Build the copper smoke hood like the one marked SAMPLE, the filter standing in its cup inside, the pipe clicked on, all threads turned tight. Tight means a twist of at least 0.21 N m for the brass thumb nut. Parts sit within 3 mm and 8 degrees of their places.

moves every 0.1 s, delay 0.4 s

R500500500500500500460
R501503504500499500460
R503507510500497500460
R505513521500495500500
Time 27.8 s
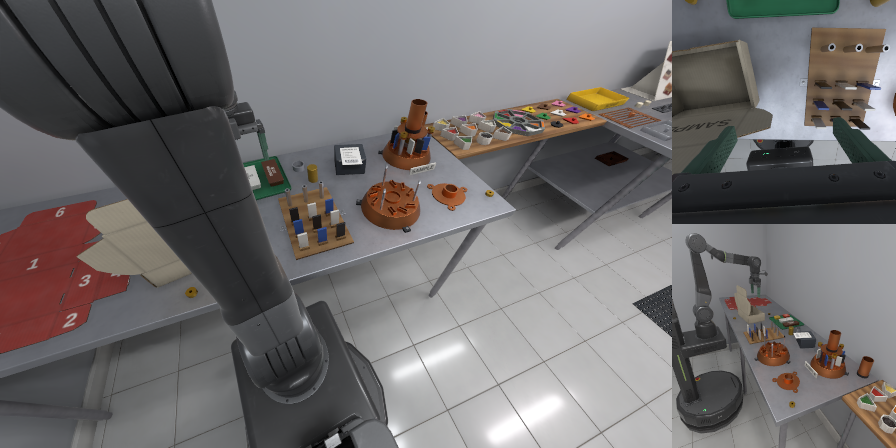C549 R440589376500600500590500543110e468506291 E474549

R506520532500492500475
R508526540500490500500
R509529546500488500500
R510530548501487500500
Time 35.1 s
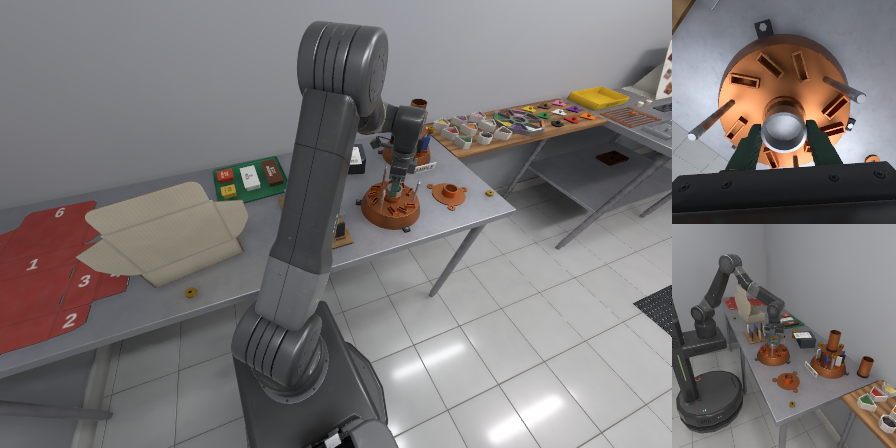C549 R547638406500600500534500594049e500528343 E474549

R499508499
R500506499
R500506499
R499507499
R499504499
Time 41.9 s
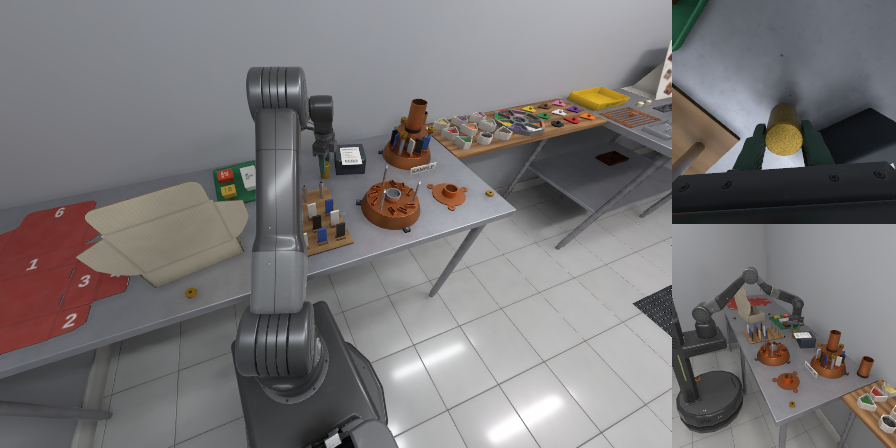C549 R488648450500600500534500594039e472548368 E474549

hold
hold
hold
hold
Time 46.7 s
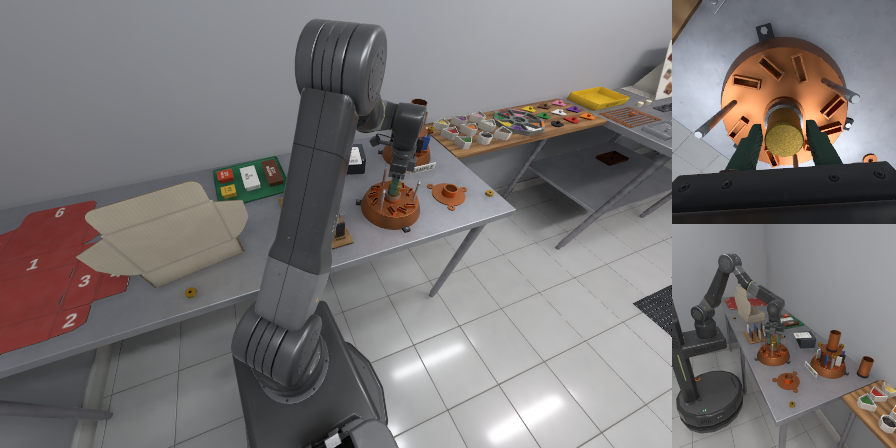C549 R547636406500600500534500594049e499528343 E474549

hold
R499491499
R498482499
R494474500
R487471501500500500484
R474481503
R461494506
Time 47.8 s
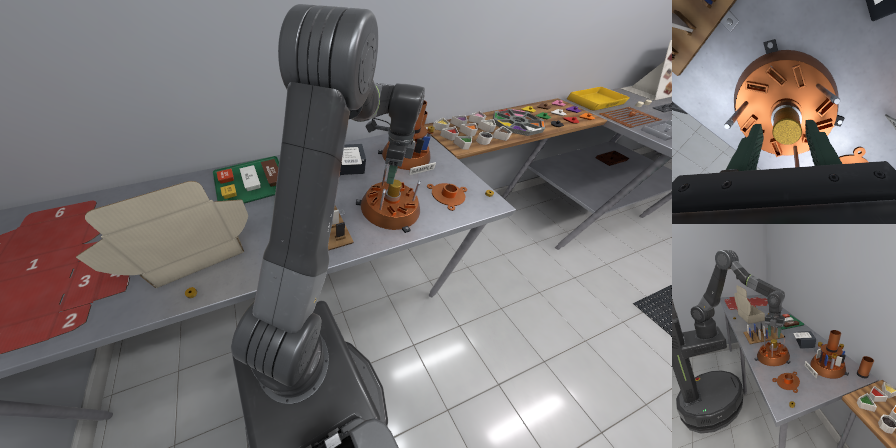C549 R541624407500600500534500594048e494523338 E474549

R444508508
R444507508
R450506507
R458505506
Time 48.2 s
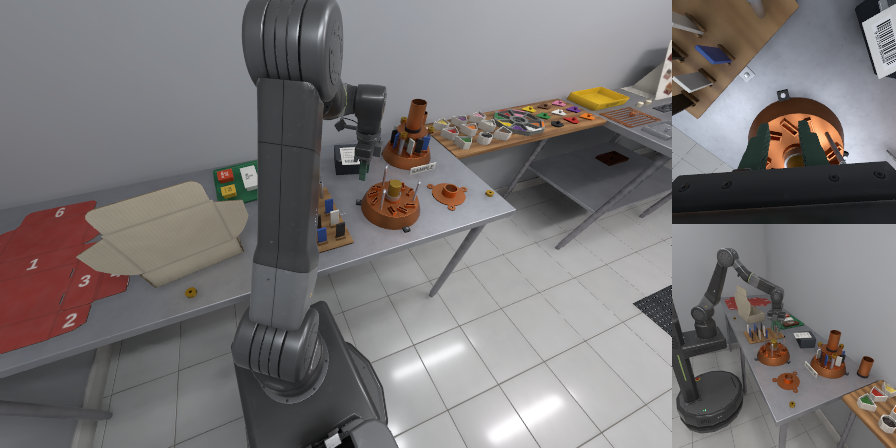C549 R515627412500600500534500594032e482521339 E474549

R469504504
R480502502
R491501501
hold
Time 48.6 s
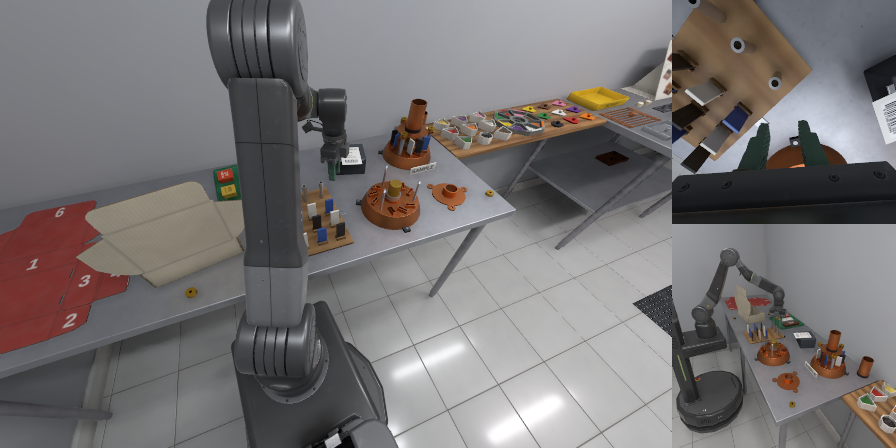C549 R494630415500600500534500594032e474521340 E474549

R500499499
hold
R500500499
R500506499
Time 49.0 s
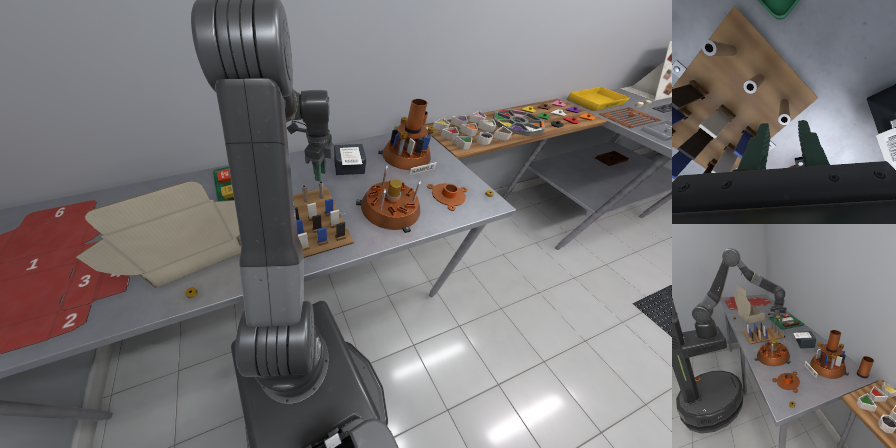C549 R485631417500600500534500594032e470522341 E474549

R500512499
R500518499
R500522499
R500520498
R499514498
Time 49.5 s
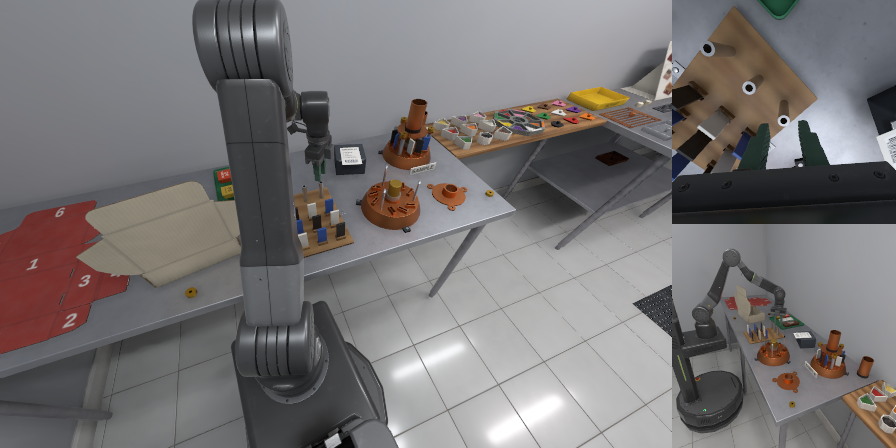C549 R485634417500600500534500594032e470523342 E474549

R499506499
R500501499
R500499499
R500499499501500500480
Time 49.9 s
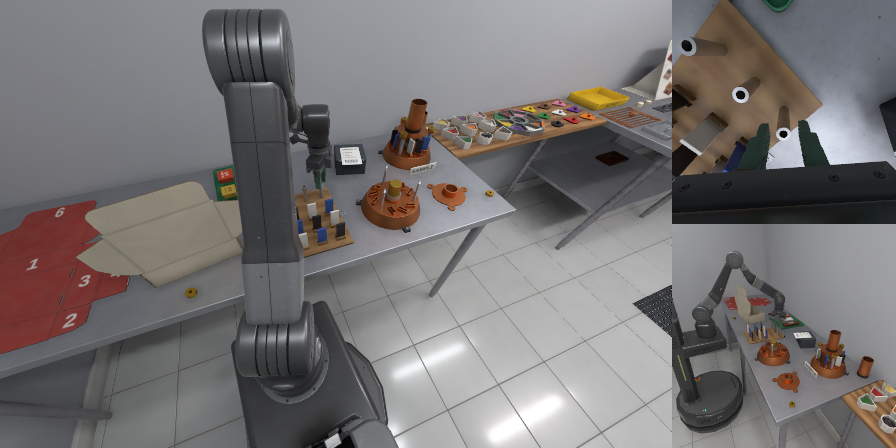C549 R485642417500600500534500594032e470526346 E474549

hold
R499499499500500500500
hold
hold
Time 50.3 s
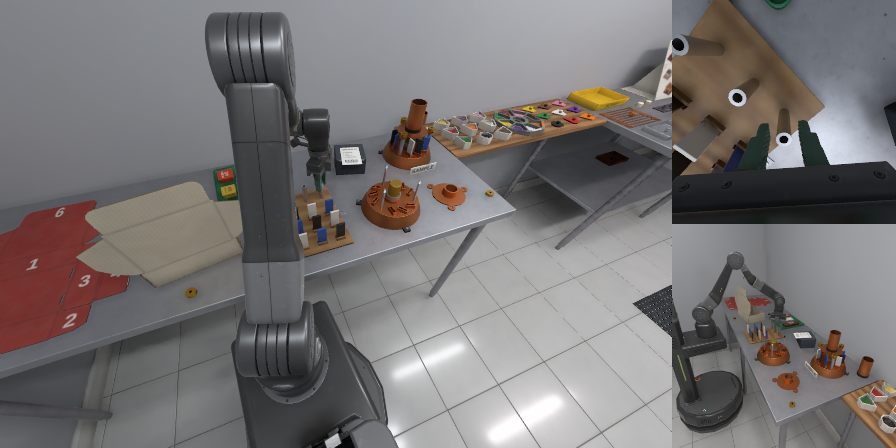C549 R485643417500600500534500594032e470526347 E474549

hold
R500499498
hold
hold
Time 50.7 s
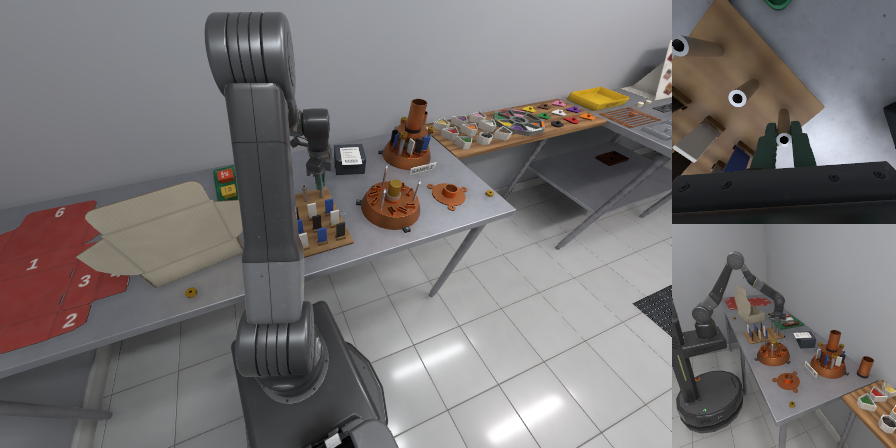C549 R485643417500600500534500594015e470526347 E474549

R500499499
hold
R500494499
R500486499
R503474498
R510464497
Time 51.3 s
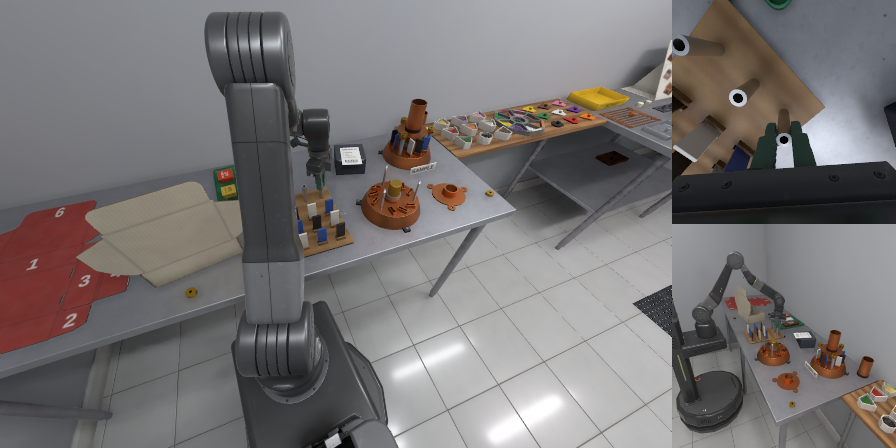C549 R485643417500600500534500594015e470526347 E474549

R523461495
R539467492
R550473490
R555477489
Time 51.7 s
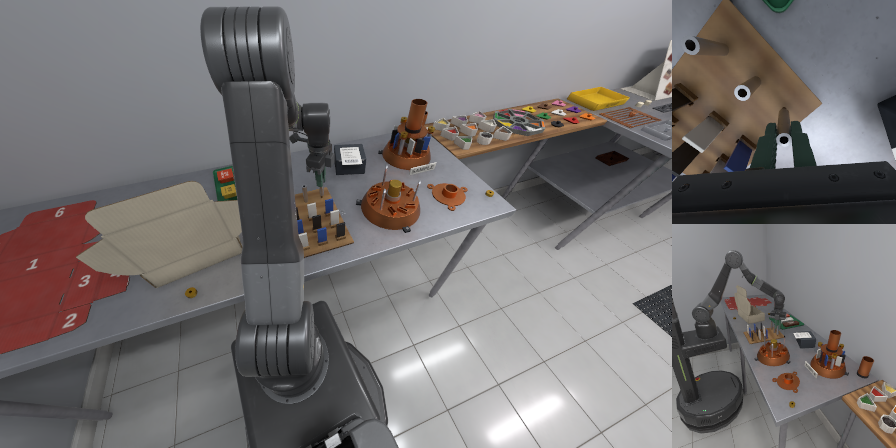C549 R485638417500600500534500594015e471524343 E474549

R556477489
R555477489
R555476489
R555477489
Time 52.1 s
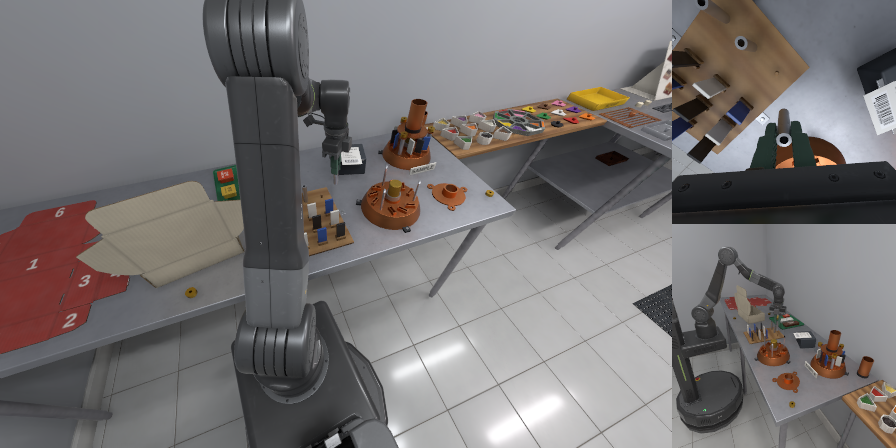C549 R501623414499600500534500594015e477520336 E474549

R555477489
R554477490
R553478490
R550480490
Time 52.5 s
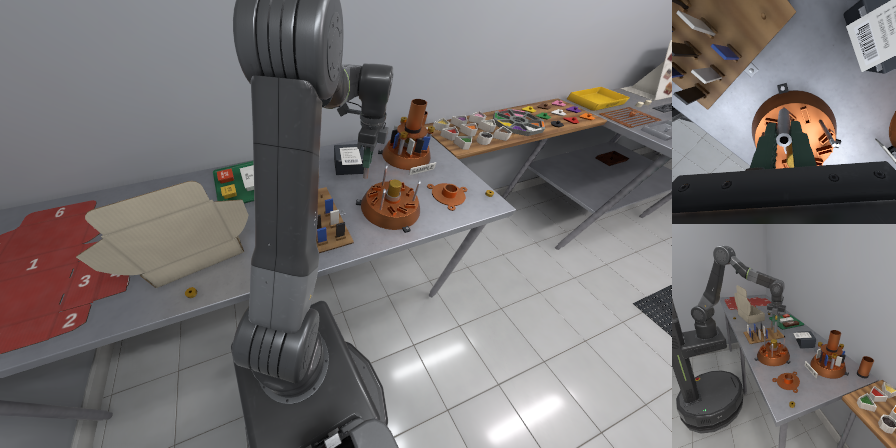C549 R529612409499600500534500594015e489519333 E474549

R542488491
R531502493
R518512496
R507516498
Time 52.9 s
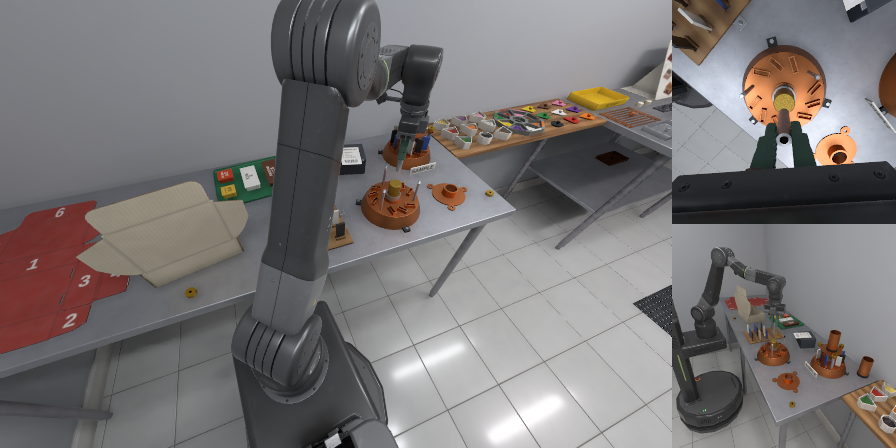C549 R552603405499600500534500594015e499522333 E474549

R501513499
hold
R499500499
hold
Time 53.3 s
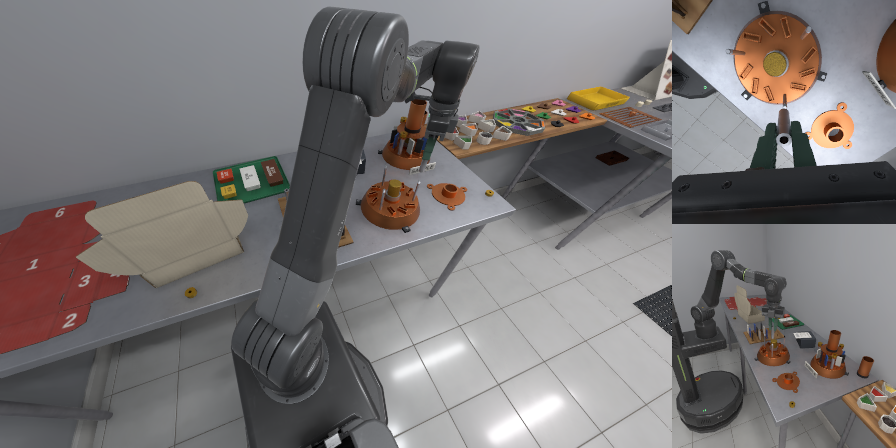C549 R564604402499600500534500594015e503524335 E474549

hold
R500506499
R500512499
R500511499
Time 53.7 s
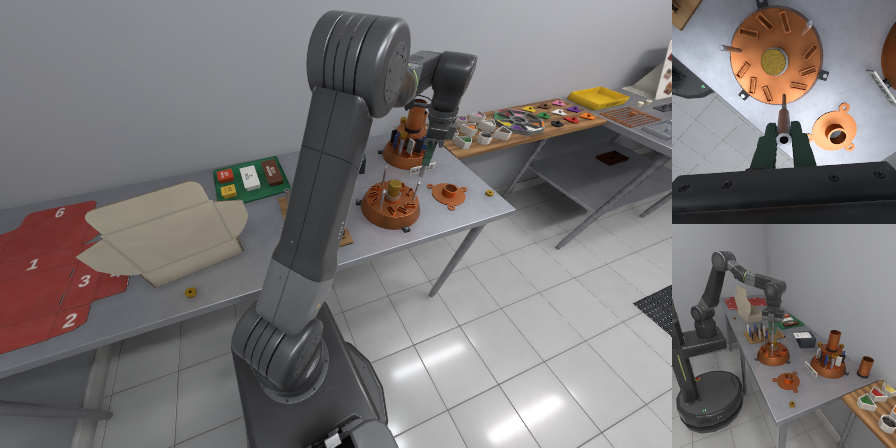C549 R564607402500600500534500594015e504525336 E474549

R499508499
R499509499
R499513499
R499522499
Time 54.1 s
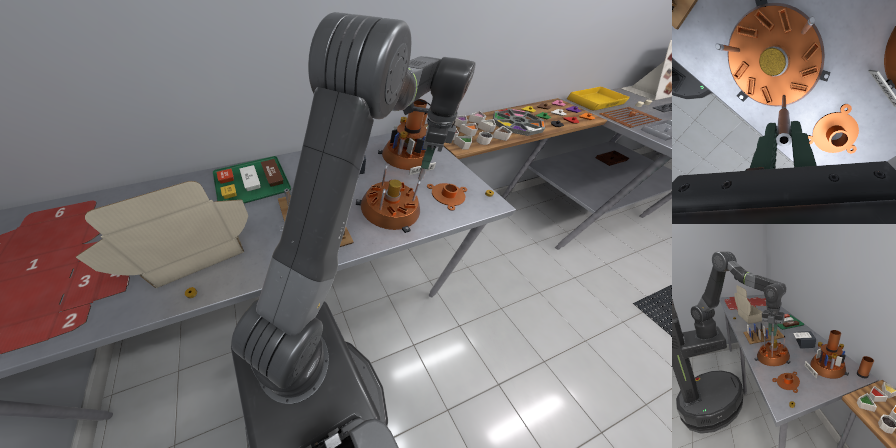C549 R565611402500600500534500594015e505526336 E474549

R499529499
R500532499
R499532499
R499525499
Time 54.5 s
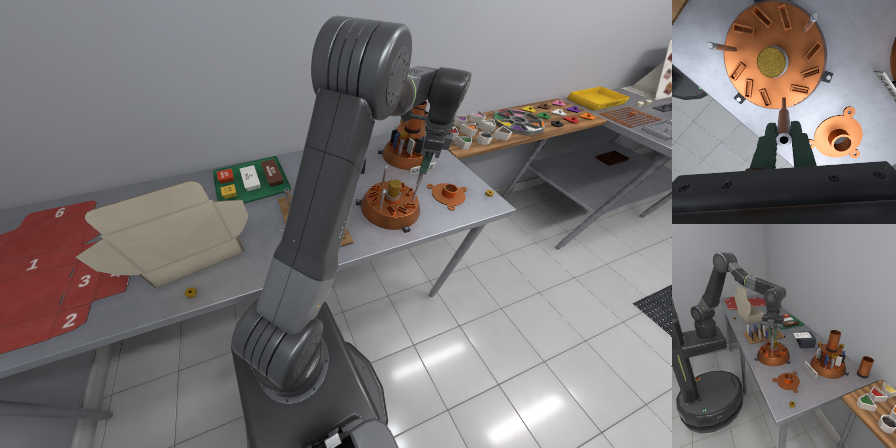C549 R564618402500600500534500594015e506527338 E474549

R499518499
R500508499
hold
R499499499
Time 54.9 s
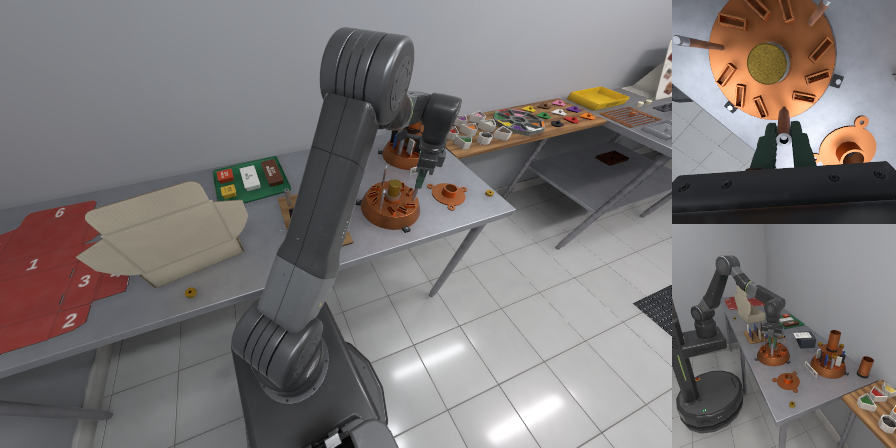C549 R564632402500600500534500594015e508530342 E474549

hold
R499499499500500500510
R500499499500500500509
hold
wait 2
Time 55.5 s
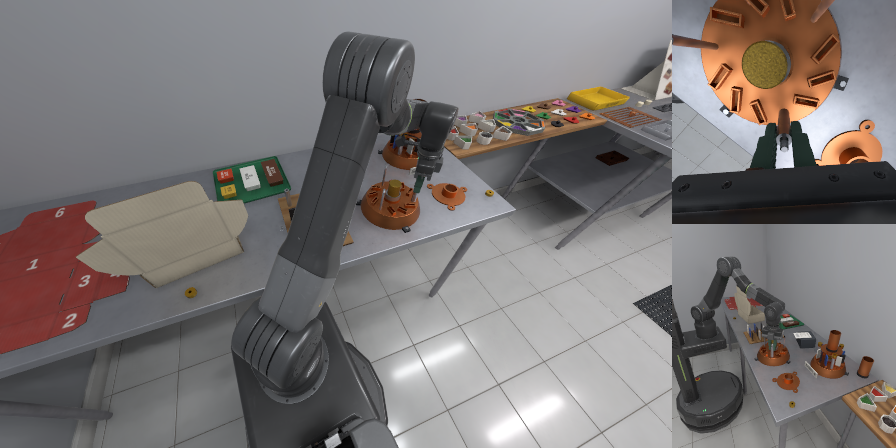C549 R564634402500600500534500594015e508531343 E474549

hold
hold
hold
hold
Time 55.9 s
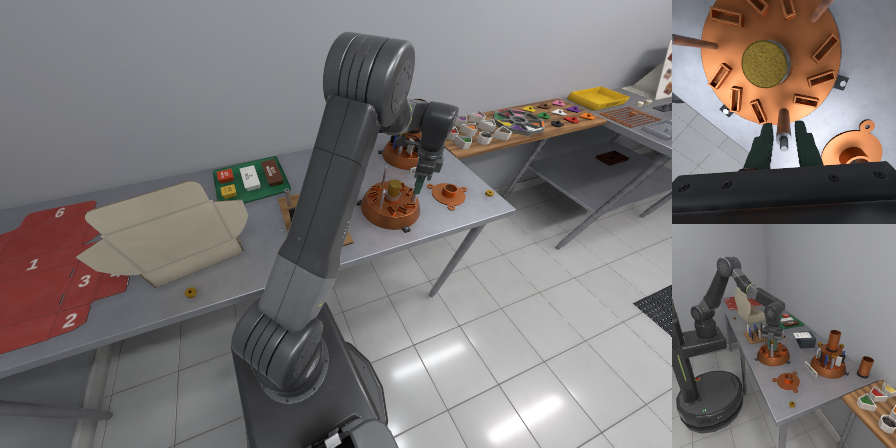C549 R564634402500600500534500594024e508531343 E474549

hold
R499490499
R499479499
R496468499
R492463500500500500508
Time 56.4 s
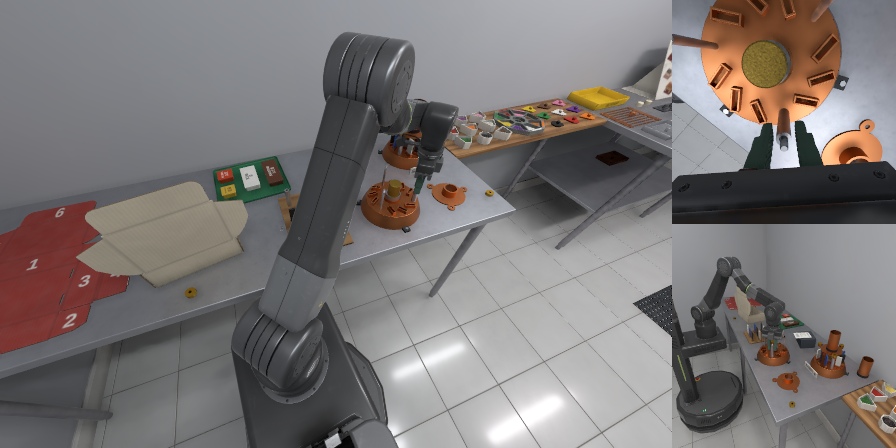C549 R564634402500600500534500594024e508531343 E474549

R478473501
R463489503
R449501505
R441506505
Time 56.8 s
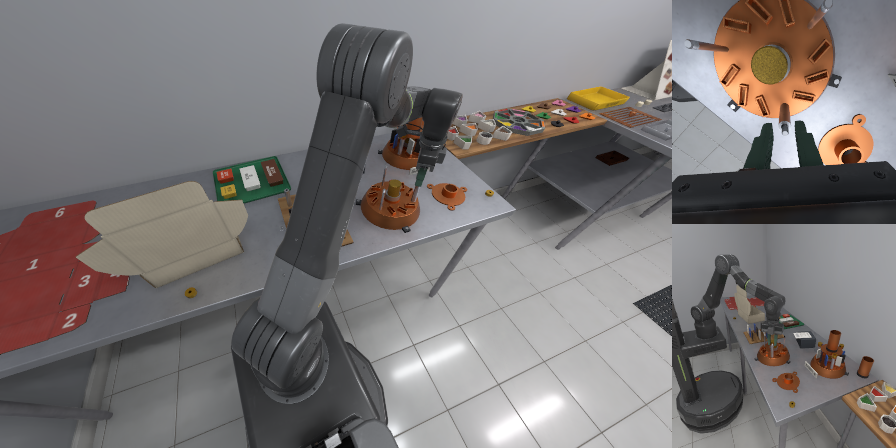C549 R563624402500600500534500594024e507529340 E474549

R438508505
R438509505
R437509505
R437508505
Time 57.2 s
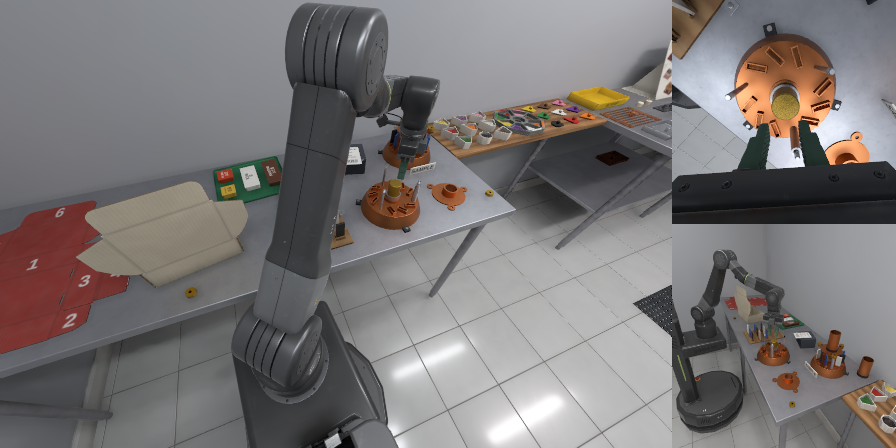C549 R543621405500600500534500594032e495522336 E474549

R437509505
R438509505
R438508505
R438508505
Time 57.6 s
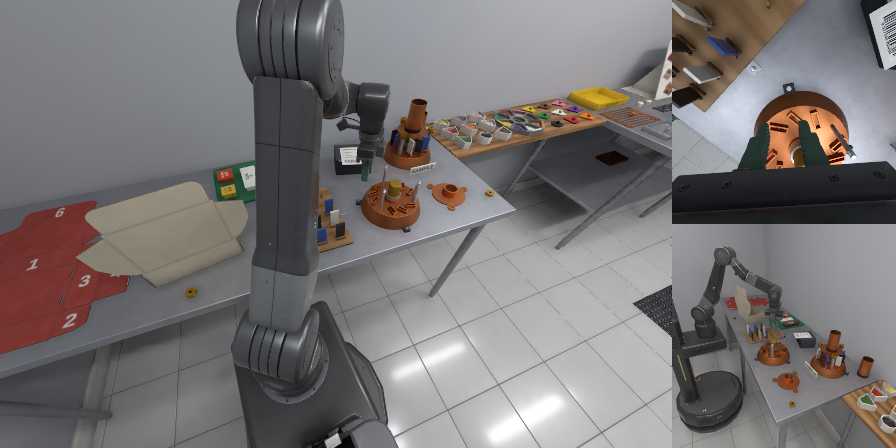C549 R519624407500600500534500594032e486519335 E474549

R443508504
R450507504
R463504502
R477502501
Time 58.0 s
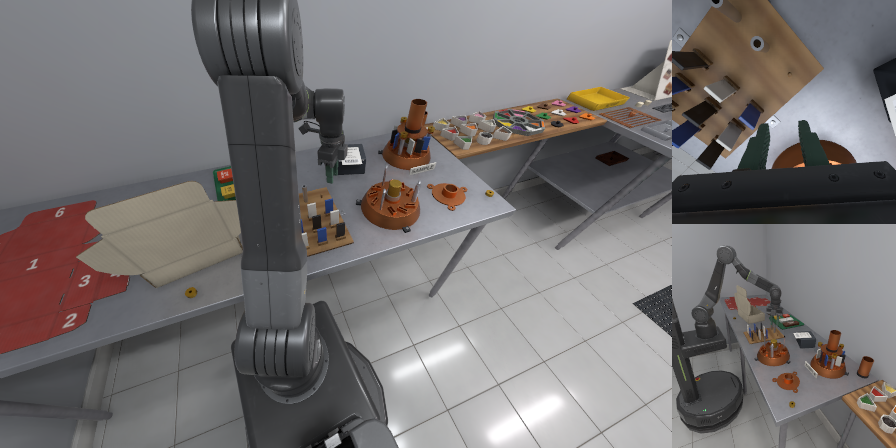C549 R488629411500600500534500594032e472519335 E474549

R490501500
hold
R500499499
R500499499
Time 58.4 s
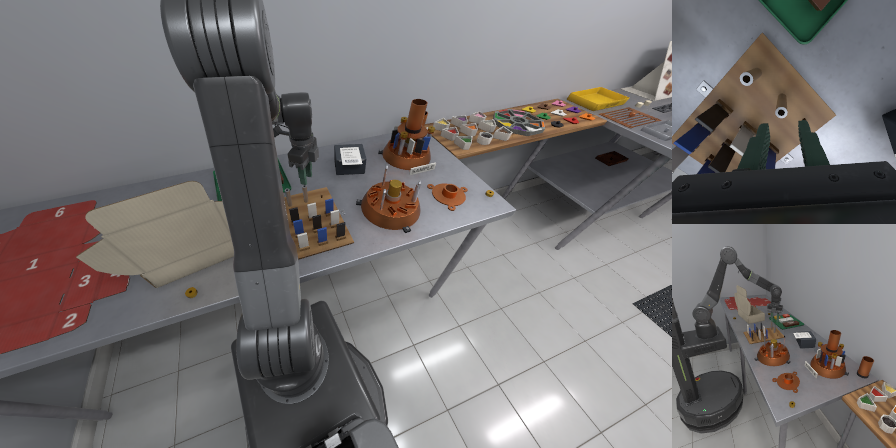C549 R472631412500600500534500594032e466520336 E474549

R500500499
R500506499
R500513499
R500519499
R500522498
R500519499
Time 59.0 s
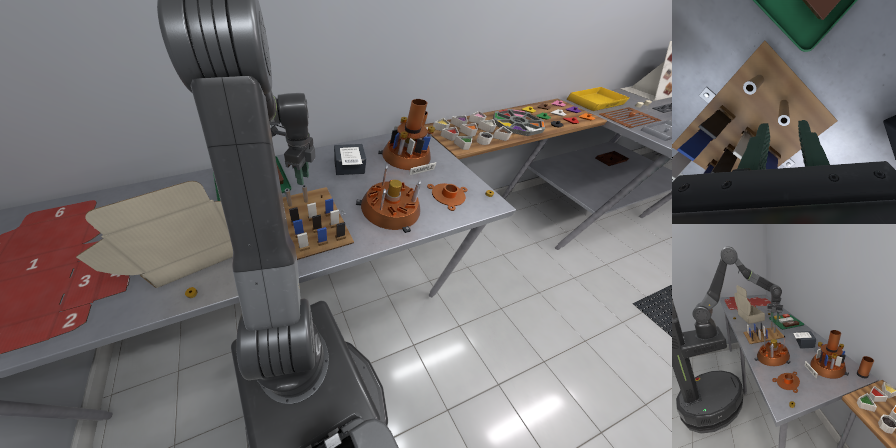C549 R471632412500600500534500594032e465520337 E474549

R500514499
hold
R500501498
hold
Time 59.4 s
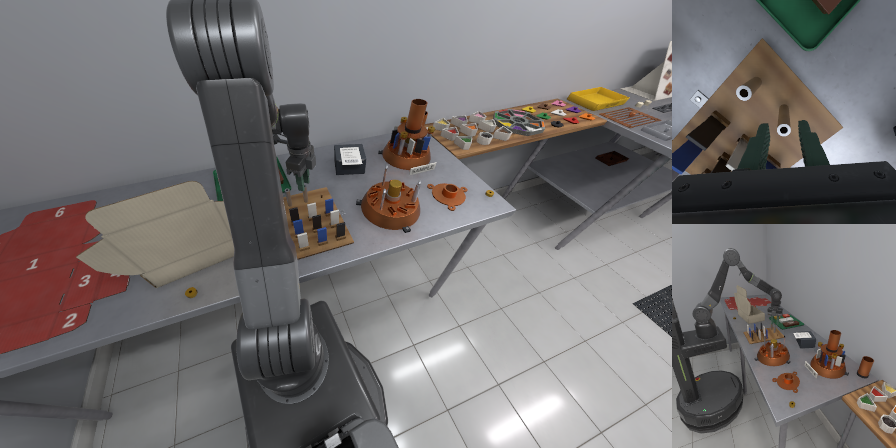C549 R471639412500600500534500594032e464522341 E474549

R500500499500500500480
hold
hold
hold
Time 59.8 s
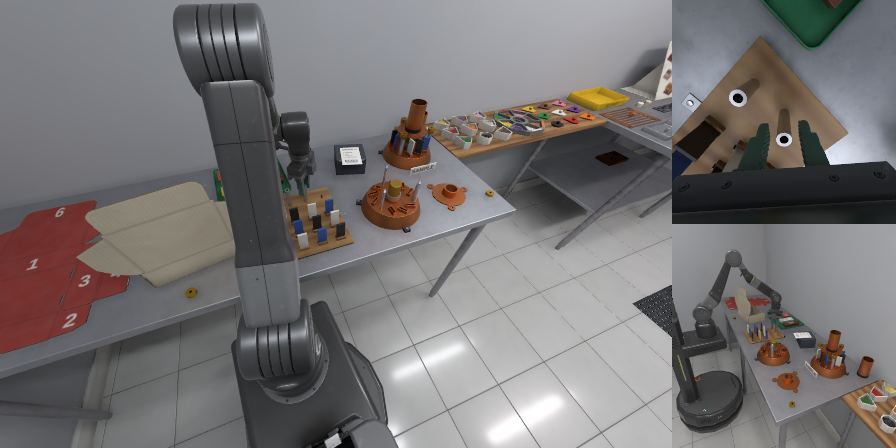C549 R471643412500600500534500594032e464524343 E474549

hold
hold
R500499499500500500497
R500499499500500500497
